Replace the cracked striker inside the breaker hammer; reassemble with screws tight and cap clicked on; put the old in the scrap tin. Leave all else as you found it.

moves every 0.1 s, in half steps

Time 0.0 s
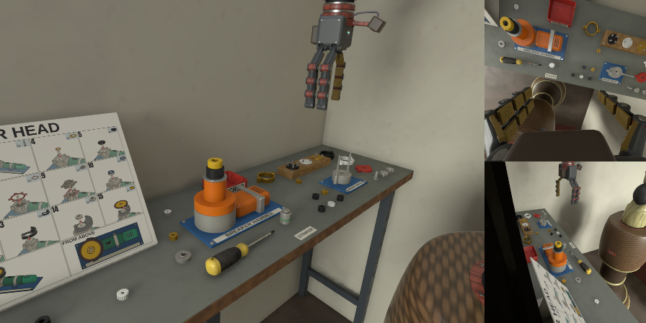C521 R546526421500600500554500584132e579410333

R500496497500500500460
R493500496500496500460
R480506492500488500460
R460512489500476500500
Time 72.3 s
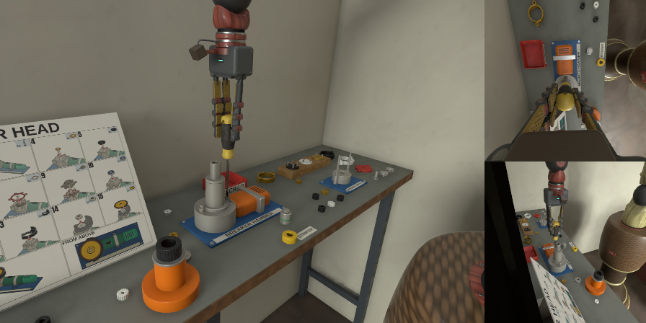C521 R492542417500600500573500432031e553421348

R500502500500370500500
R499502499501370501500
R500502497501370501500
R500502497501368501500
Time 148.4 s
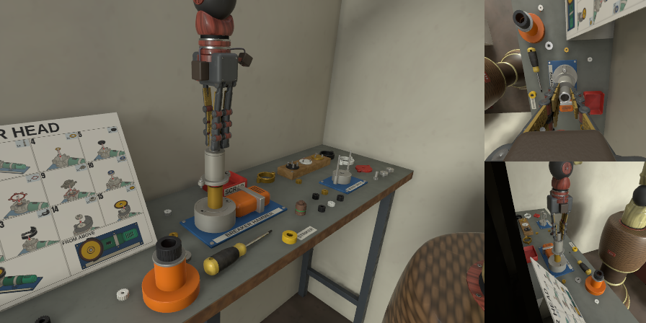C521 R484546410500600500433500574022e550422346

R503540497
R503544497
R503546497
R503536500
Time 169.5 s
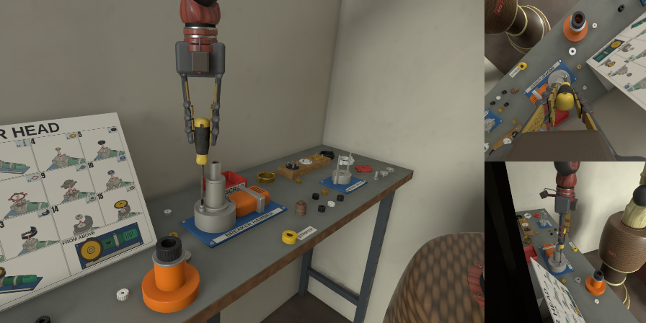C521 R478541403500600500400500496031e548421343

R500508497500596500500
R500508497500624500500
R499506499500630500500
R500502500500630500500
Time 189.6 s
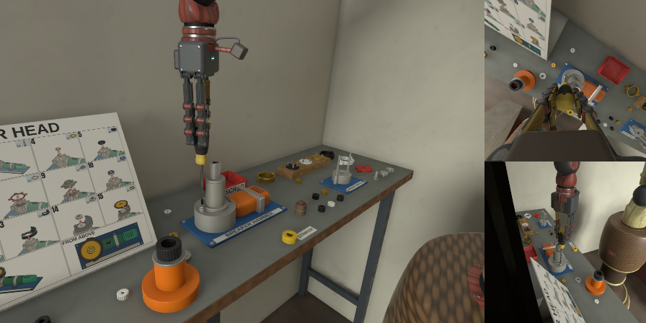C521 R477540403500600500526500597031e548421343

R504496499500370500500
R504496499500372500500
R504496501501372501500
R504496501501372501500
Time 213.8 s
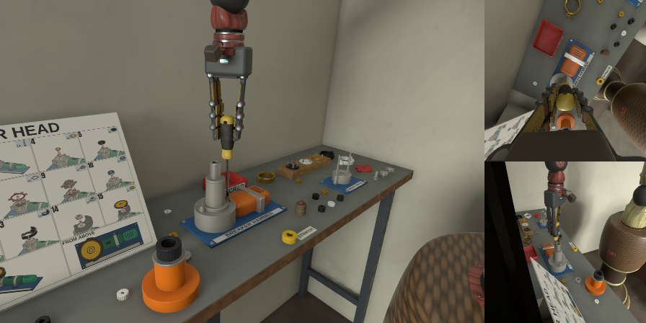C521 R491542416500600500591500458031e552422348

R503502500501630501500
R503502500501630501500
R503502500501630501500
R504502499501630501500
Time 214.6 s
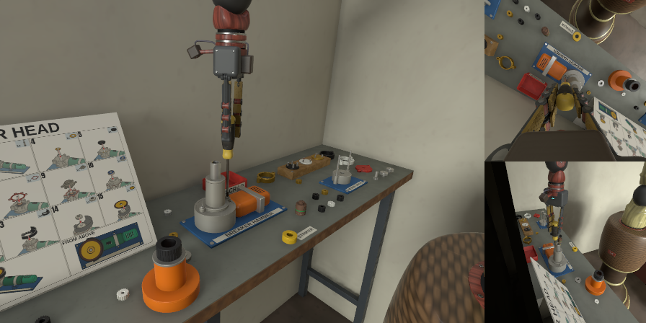C521 R491542416500600500479500402031e553421348

hold
hold
hold
R504494499
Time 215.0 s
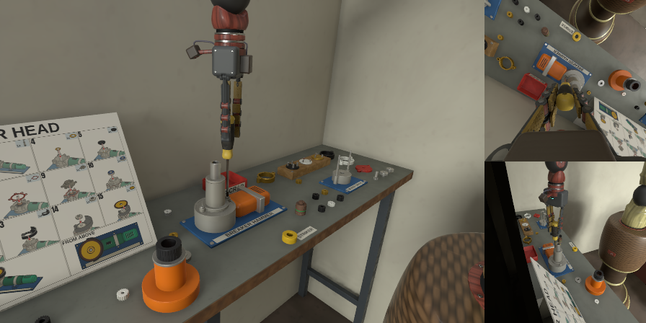C521 R491542416500600500479500402031e553421348

R504486499501492501500
R501484499501452501500
R501488499500406500500
R500494497500378500500
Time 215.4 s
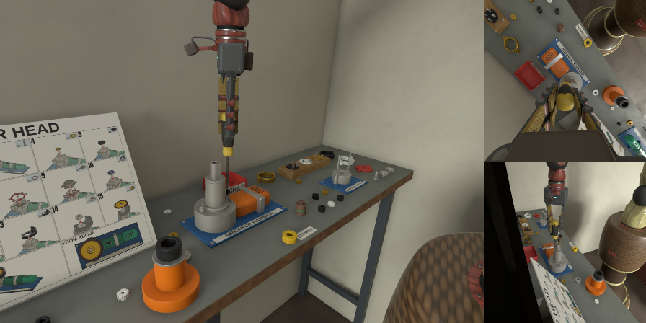C521 R491540416500600500521500402031e554421347

R499496499500372500500
R500496497500372500500
R503496497500372500500
R503496497500372500500
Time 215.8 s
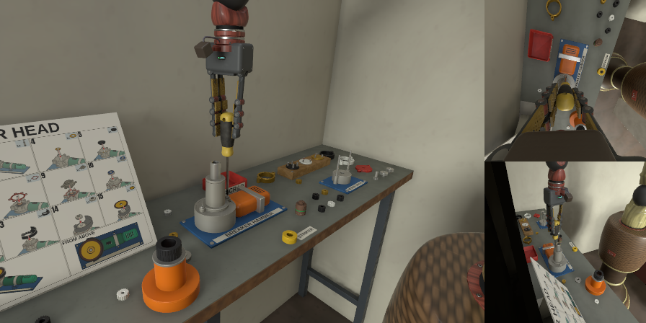C521 R491540416500600500589500454031e553421348

R501496499500372500500
R500498497500372500500
R500498497500372500500
R503496497500372500500
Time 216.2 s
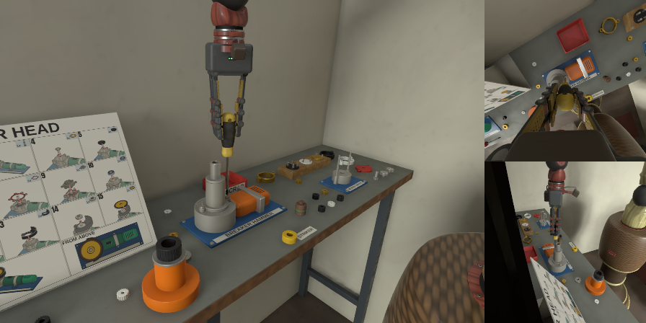C521 R491540416500600500592500540031e553421348

R504496496500372500500
R503496497500372500500
R503496497500372500500
R503496500501370501500
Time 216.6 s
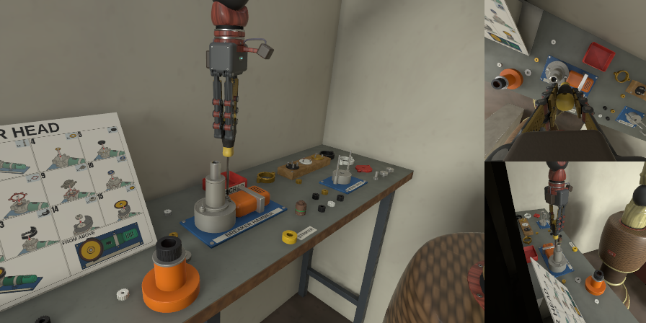C521 R491540416500600500527500596031e553421347

R504496499501370501500
R504496499500372500500
R503496497500372500500
R501498499500372500500
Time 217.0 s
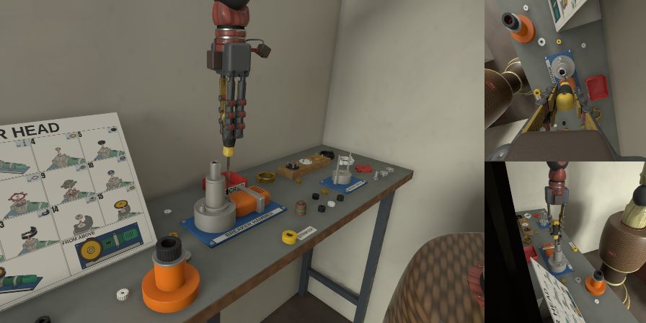C521 R491540416500600500442500581031e554421347

R503498500500372500500
R503496500500372500500
R503496500501380501500
R503506500501420501500
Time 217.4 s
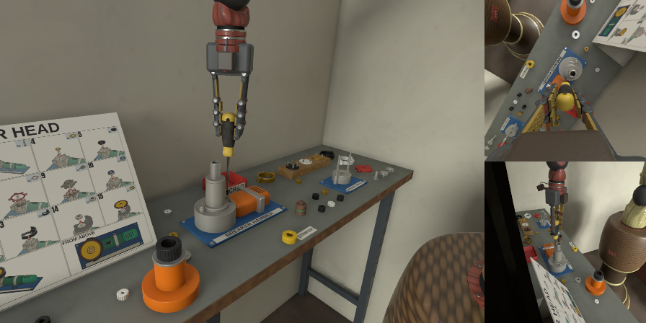C521 R492541416500600500401500511031e554421347

R503514500500474500500
R501512499500544500500
R500506497500596500500
R501504496500622500500
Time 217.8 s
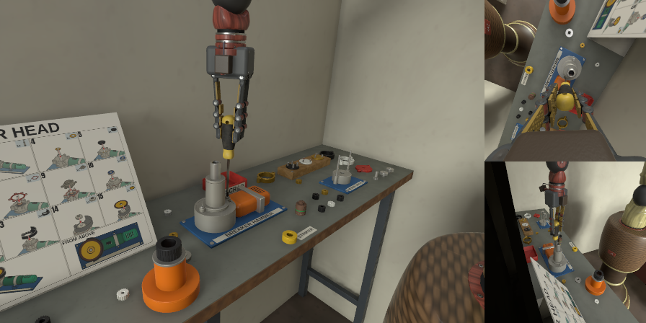C521 R492542416500600500411500545031e553421348

R500504497500628500500
R500504497500630500500
R500504497500632500500
R501504499500630503500
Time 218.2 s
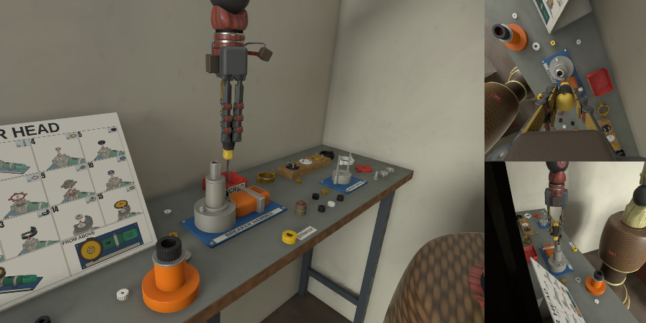C521 R491542416501600500478500598031e553421348

R501504499500630503500
R501504499501630501500
R500504500500632500500
R500504500500630500500
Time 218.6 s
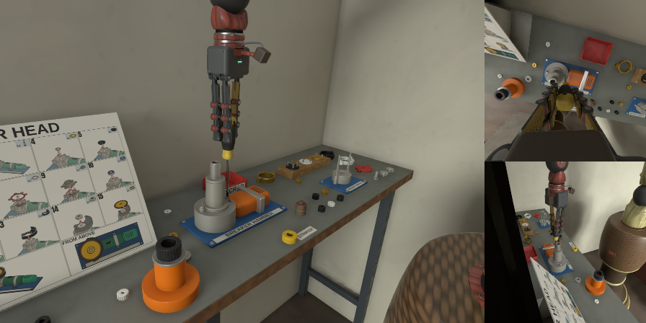C521 R491542416500600500553500585031e553421348

R500504500501630501500
R503504500501630501500
R503504500501632501500
R503504500501632501500
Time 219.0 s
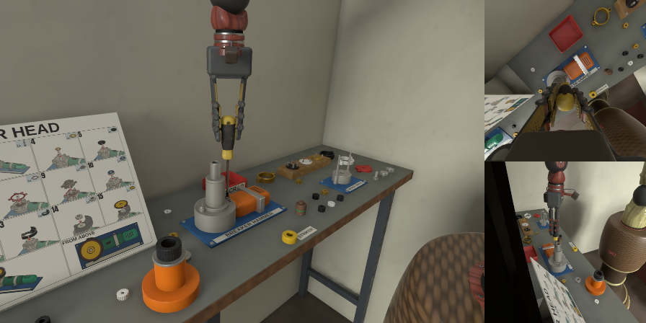C521 R491542416500600500599500513031e552422349

R503504500501630501500
R504504499501630501500
R504504499501630501500
R504504499501630501500
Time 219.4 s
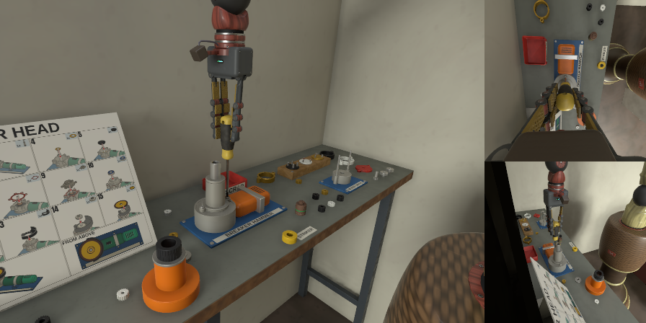C521 R491542416500600500564500423031e553422349

R503504500500630500500
R503504500500630500500
R501504499500622500500
R503504497503582500500
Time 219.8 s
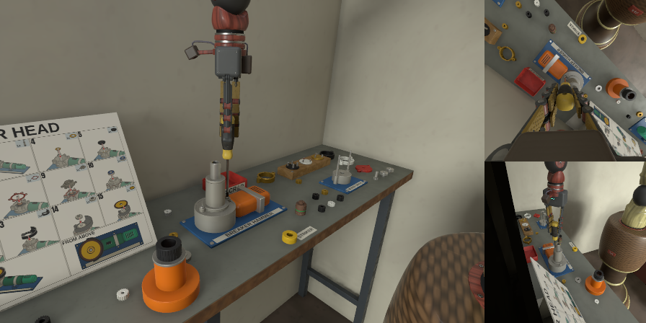C521 R491542417500600499486499401031e552422349

R503504497501536501500
R504504499501508501500
hold
hold
R501494499
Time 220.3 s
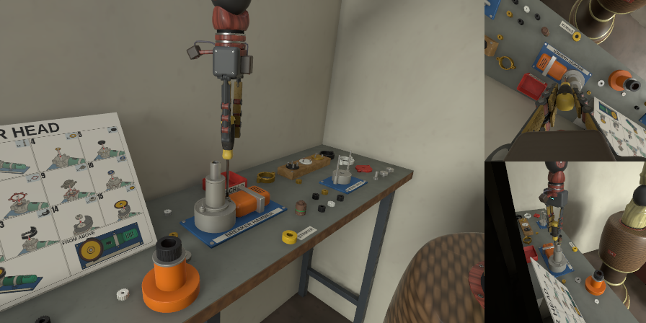C521 R491542416500600500479500402031e553422349

R501486499501494501500
R501484499501452501500
R501486499501406501500
R503494497500378500500
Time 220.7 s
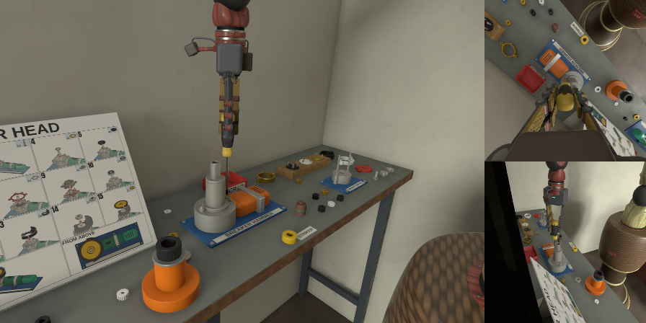C521 R491541416499600500510500400031e554421348

R500496497500372500500
R500498497500372500500
R500496497500372500500
R503496497500372500500
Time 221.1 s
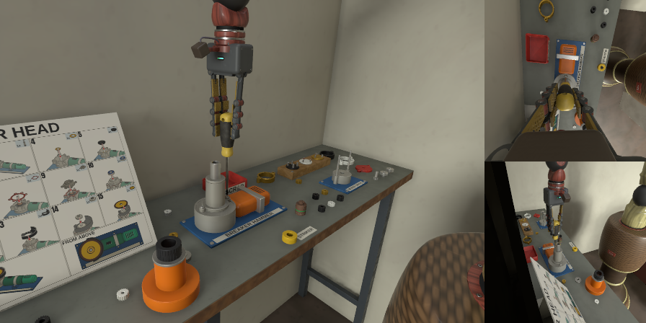C521 R491541416500600500583500445031e553421348

R503496497500372500500
R503496497500372500500
R503496497501372501500
R501496499501372501500
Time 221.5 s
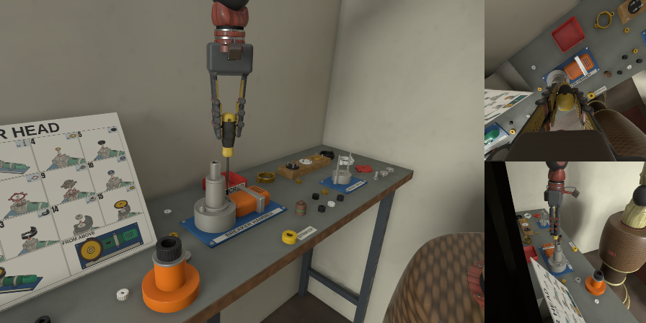C521 R491540416500600500596500529031e553421347

R503496497500372500500
R503496497500370500500
R503498497500370500500
R503498497501372501500
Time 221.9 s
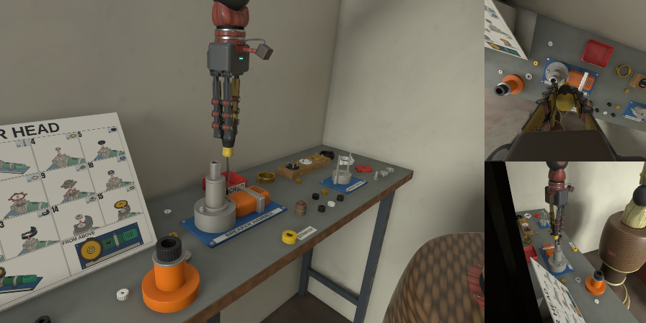C521 R491540416500600500537500593031e554421347

R503496497501372501500
R503496500501372501500
R503496500501372499500
R503496500501372499500
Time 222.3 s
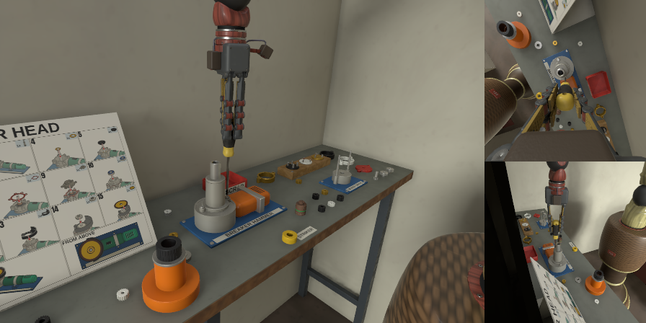C521 R492541416500600500452500587031e554421347

R501496499500372500500
R503496500500372500500
R503498500501380501500
R503506500501420501500
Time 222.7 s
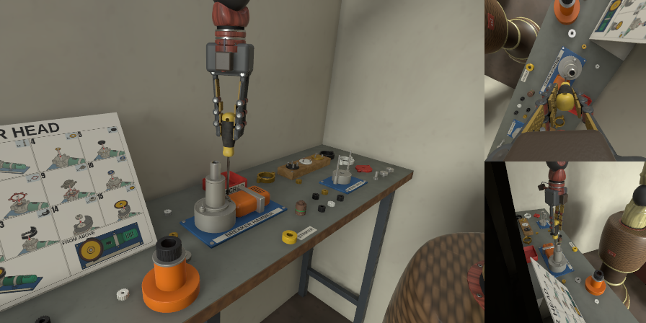C521 R492541416500600500402500519031e554421347

R503514497500474500500
R503512497500540500500
R500506497500590500500
R500504497500618500500
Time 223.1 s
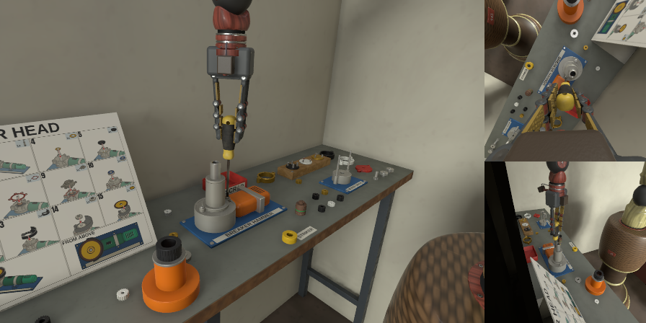C521 R492542416500600501406500533031e553421348

R500504497500624500500
R501504499499626501500
R501504499499626501500
R501504499500626503500
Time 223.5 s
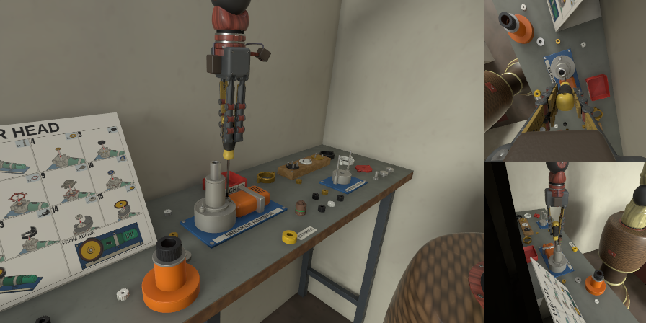C521 R491542416500600500463500593031e553421348

R500504497501624501500
R500502497501624501500
R500502500500624500500
R500502500500626503500
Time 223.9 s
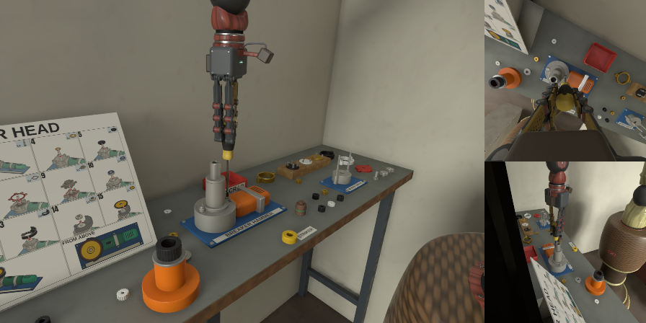C521 R491542416500600500545500589031e553421348

R501504501501626501500
R501502499501626501500
R503502500501626501500
R503502500501626501500
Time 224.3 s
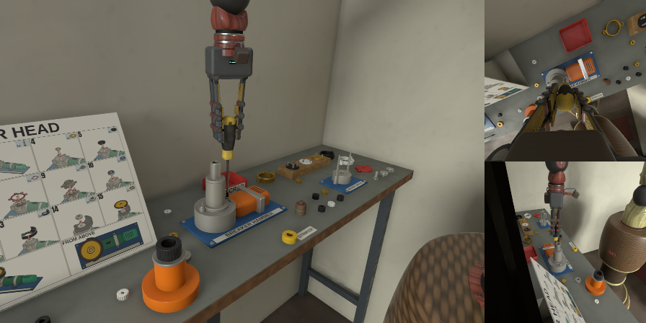C521 R491542416500600500597500526031e553422348

R503502500501622501500
R503502500500600500500
R503502500500572500500
R501502499501542501500
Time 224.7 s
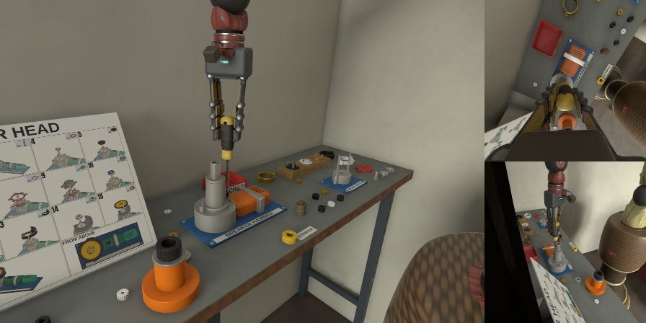C521 R491542416500600500593500463031e552422349

R503502497501522501500
hold
hold
hold
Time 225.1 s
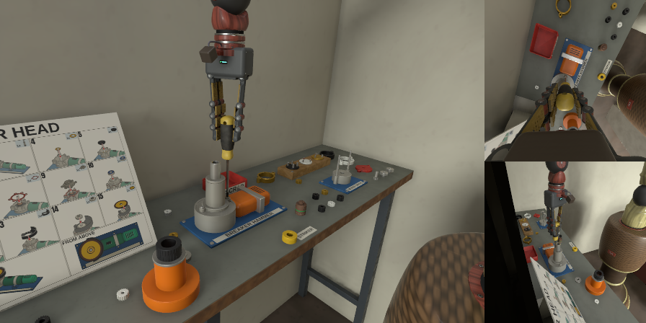C521 R491542416500600500590500457031e553421348

R501496499500494500500
R501486499500480500500
R501466499500482500500
R503450497500488500500
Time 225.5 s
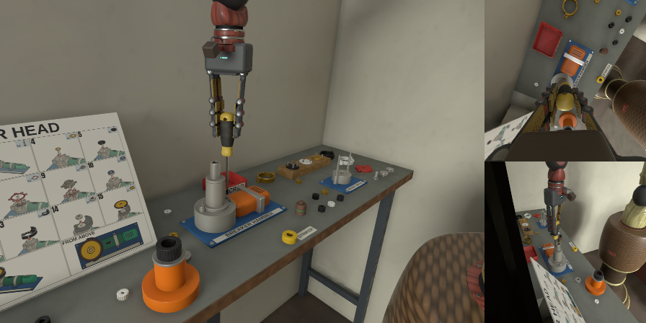C521 R491539416500600500594500465031e553421347

R507454490497476503500
R513470482493454501500
R518490470489424500500
R523502463484402499500
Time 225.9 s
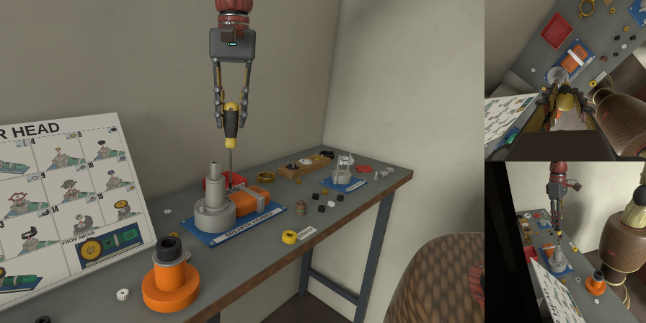C521 R493534412500600495600500503031e556419345

R527518459482390496500
R527526459482388493500
R527536459484388490500
R527540459487388487500
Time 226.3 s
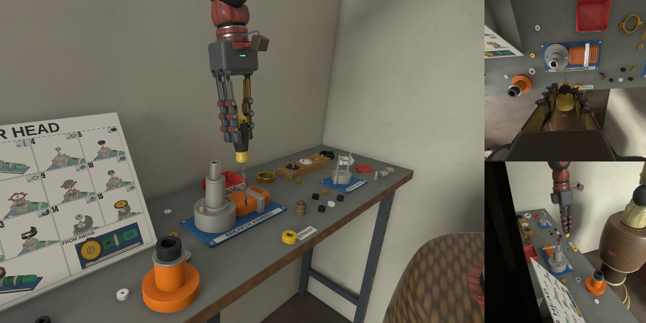C521 R498541404513598488569500572031e553420346

R528544458490388484500
R527546459493388484500
R527548459497388483500
R528548460500388483500
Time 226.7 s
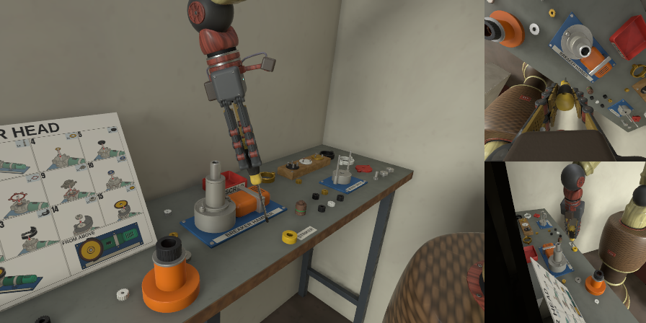C521 R503551396530595501498499600031e548422343

R527544462503388483500
R524538465506392483500
R521532470507410487500
R514526475504434493500
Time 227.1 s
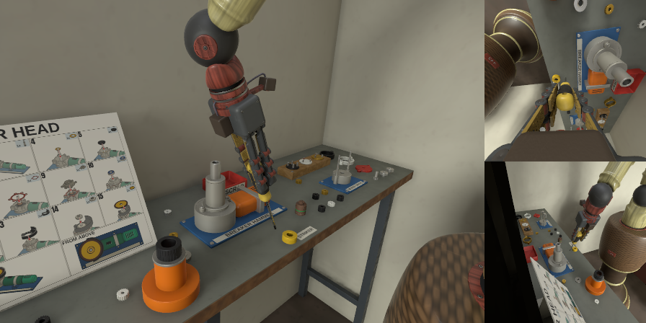C521 R507559390530591527435499576031e549421334

R499522479496464504500
R483522477487486513500
R473526476477500520500
R472534469473502524500
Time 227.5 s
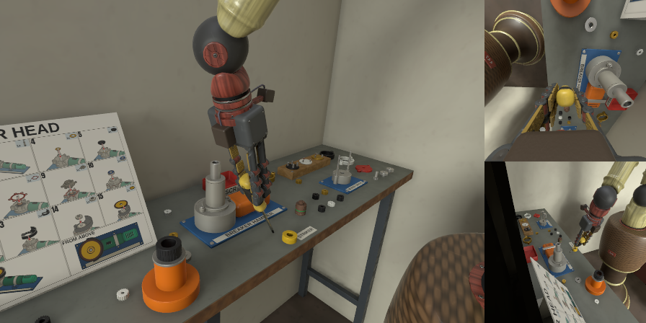C521 R503564385520595522427500568031e550420332

R474540469472502526500
R476544470473502524500
R477546475477502523500
R479550476482500518500
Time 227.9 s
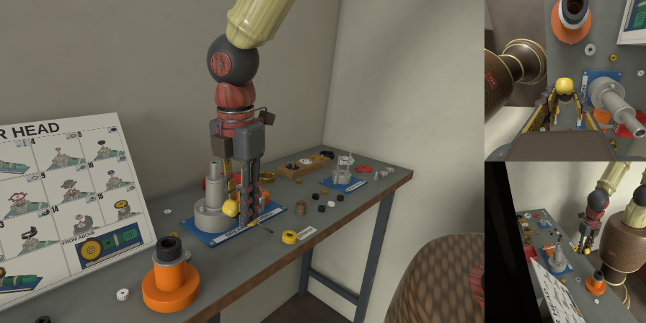C521 R498573379506600506427500568031e549422336

R480550477486500514500
R482552479490502510500
R486554483494502506500
R489556483
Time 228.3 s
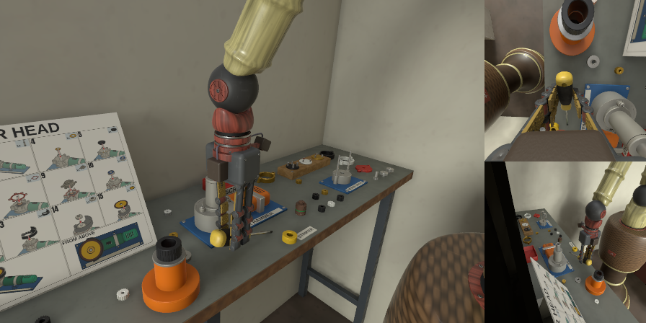C521 R494584375501600501427500568031e543427340

R493552487
R494546492
R499534496
R500524497
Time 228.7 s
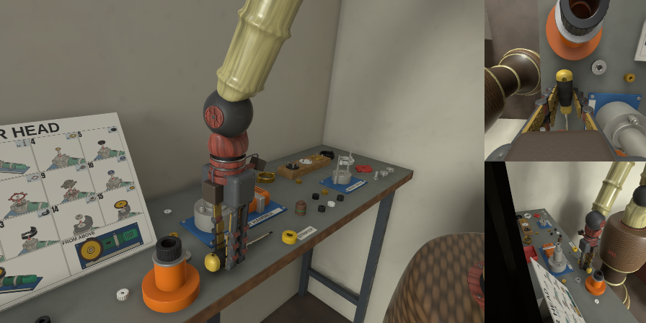C521 R493592373501600501427500568031e537432343

R503512497
hold
hold
R504500499499500501510
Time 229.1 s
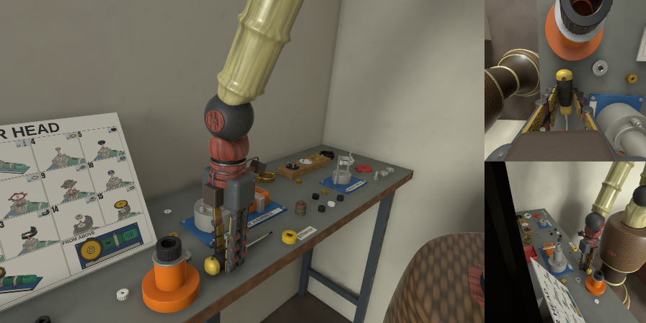C521 R493594373500600501427499568030e536433343

R503498500499500501509
hold
hold
hold
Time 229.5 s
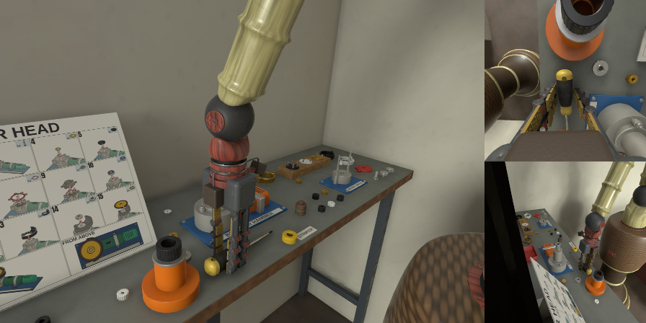C521 R493594373500600501427499568040e536434343

R503494500499502501510
R503484500
R503470500
R503448500
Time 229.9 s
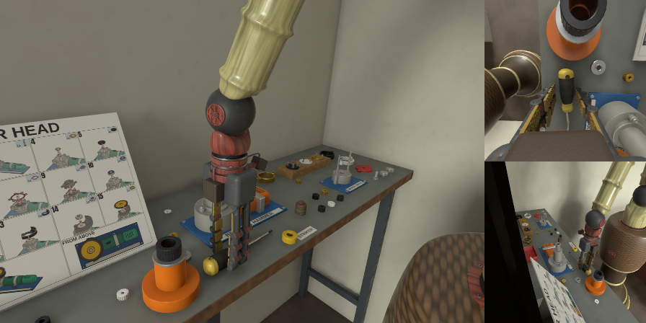C521 R493590373500600500427499569047e538432343

R501432499500500500540
R490422493500500500540
R479426484500502500540
R465434473499504499540
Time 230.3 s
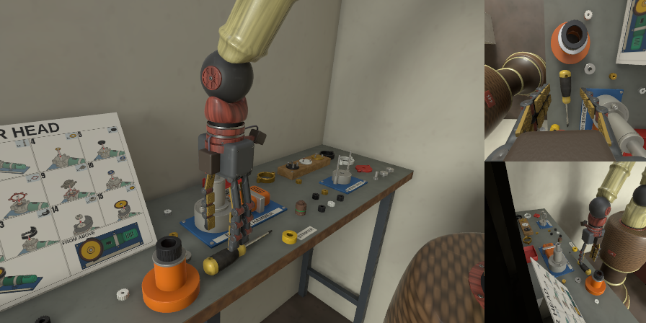C521 R490576371499600501428499569071e545425337

R452440463499504499540
R436448453500506500540
R429454446500508500533
R433468448500508500500
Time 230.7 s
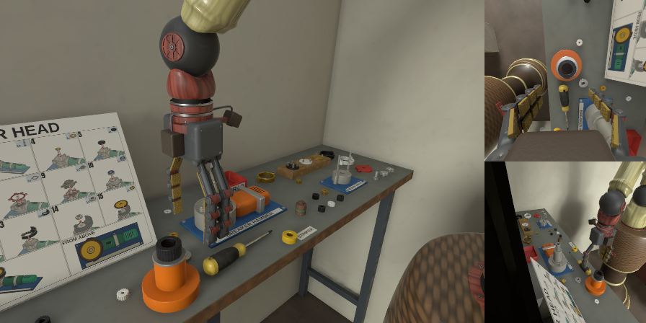C521 R477566361500600501431499573106e544422330

R443478458499506501500
R460494469499504501500
R473500479499504501500
R487508487
